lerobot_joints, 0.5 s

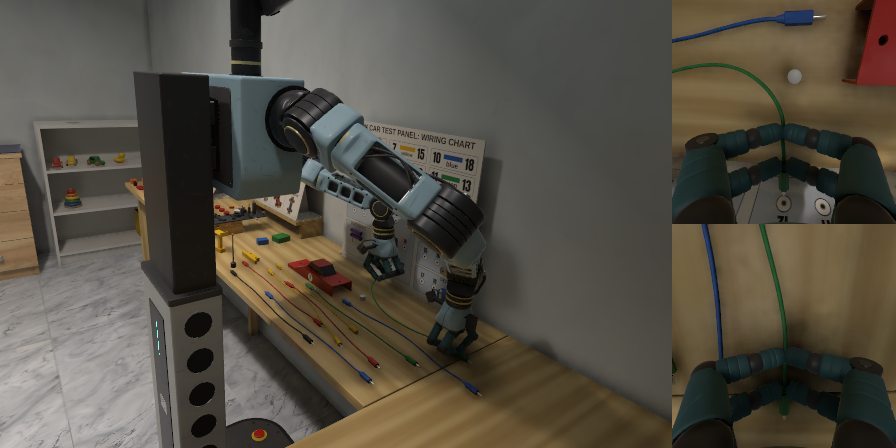R joints 35 60 -73 88 64 -57 32, 396 -343 -6, 0 3 -100, 100 -2 0, 0, tips 19 -6 110, 19 8 110, -19 10 108, -19 -10 108. L joints 53 2 -86 63 57 -73 -26, 443 -51 46, 0 -7 -100, 0 100 -7, 0, tips 19 6 110, 19 -8 110, -19 -9 109, -19 9 108. Torso joints 758. Base. Camera -366 -887 593, 57 76 -31, 81 -59 5
{"right_j1.pos": 34.5, "right_j2.pos": 60.0, "right_j3.pos": -73.0, "right_j4.pos": 87.9, "right_j5.pos": 64.2, "right_j6.pos": -56.8, "right_j7.pos": 31.9, "right_grip.pos": 0, "right_thumb_x.pos": 18.6, "right_thumb_y.pos": -5.7, "right_thumb_z.pos": 109.6, "right_index_x.pos": 18.6, "right_index_y.pos": 7.8, "right_index_z.pos": 109.6, "right_middle_x.pos": -18.6, "right_middle_y.pos": 9.8, "right_middle_z.pos": 108.4, "right_ring_x.pos": -18.6, "right_ring_y.pos": -9.6, "right_ring_z.pos": 108.3, "left_j1.pos": 53.2, "left_j2.pos": 2.1, "left_j3.pos": -85.6, "left_j4.pos": 63.4, "left_j5.pos": 56.9, "left_j6.pos": -72.7, "left_j7.pos": -26.4, "left_grip.pos": 0, "left_thumb_x.pos": 18.6, "left_thumb_y.pos": 5.7, "left_thumb_z.pos": 109.8, "left_index_x.pos": 18.6, "left_index_y.pos": -7.7, "left_index_z.pos": 109.8, "left_middle_x.pos": -18.6, "left_middle_y.pos": -9.2, "left_middle_z.pos": 108.5, "left_ring_x.pos": -18.6, "left_ring_y.pos": 9.3, "left_ring_z.pos": 108.4, "t1.pos": 757.8, "forward.pos": 0.0, "left.pos": 0.0, "turn_left.pos": 0.0}

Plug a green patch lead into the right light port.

{"right_j1.pos": 34.5, "right_j2.pos": 60.0, "right_j3.pos": -73.0, "right_j4.pos": 87.8, "right_j5.pos": 64.2, "right_j6.pos": -56.8, "right_j7.pos": 31.9, "right_grip.pos": 0, "right_thumb_x.pos": 18.6, "right_thumb_y.pos": -2.6, "right_thumb_z.pos": 107.3, "right_index_x.pos": 18.6, "right_index_y.pos": 3.7, "right_index_z.pos": 107.5, "right_middle_x.pos": -18.6, "right_middle_y.pos": 7.9, "right_middle_z.pos": 106.8, "right_ring_x.pos": -18.6, "right_ring_y.pos": -7.8, "right_ring_z.pos": 106.8, "left_j1.pos": 54.0, "left_j2.pos": 0.2, "left_j3.pos": -85.1, "left_j4.pos": 58.6, "left_j5.pos": 57.1, "left_j6.pos": -71.5, "left_j7.pos": -29.7, "left_grip.pos": 0, "left_thumb_x.pos": 18.6, "left_thumb_y.pos": 2.4, "left_thumb_z.pos": 107.6, "left_index_x.pos": 18.6, "left_index_y.pos": -3.1, "left_index_z.pos": 107.1, "left_middle_x.pos": -18.6, "left_middle_y.pos": -7.2, "left_middle_z.pos": 107.2, "left_ring_x.pos": -18.6, "left_ring_y.pos": 7.2, "left_ring_z.pos": 107.2, "t1.pos": 757.8, "forward.pos": 0.0, "left.pos": 0.0, "turn_left.pos": 0.0}
